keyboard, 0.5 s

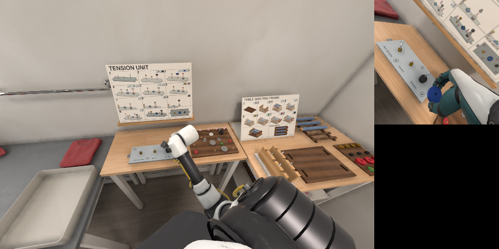R -52 576 438, 0 100 0, -45 0 89, 36, tips 15 20 124, 24 72 126, 6 72 125, -10 43 56, -22 42 51. Base. Head -37 41. Camera 1483, 1 67 74, 100 -1 0

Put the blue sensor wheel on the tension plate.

> a84 f7 w7 q20 x14
